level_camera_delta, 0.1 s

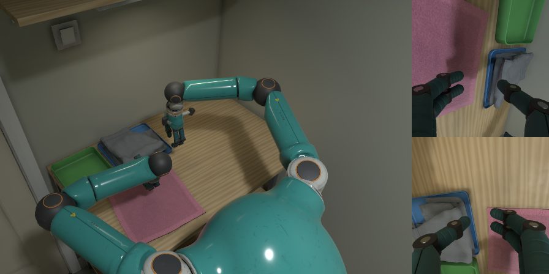R -89 886 957, -7 99 12, 56 14 -82, 30, tips 0 -24 146, 12 23 147, -12 23 147. L -182 917 803, -34 79 52, -52 -61 59, 50, tips 0 34 145, 12 -33 147, -12 -33 146. Base. Camera 1820, 3 67 74, 100 -4 0

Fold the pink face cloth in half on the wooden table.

R500500500t500500500i500500500m500500500 L500500500500500500501t500501500i500500500m500500500 B457520492
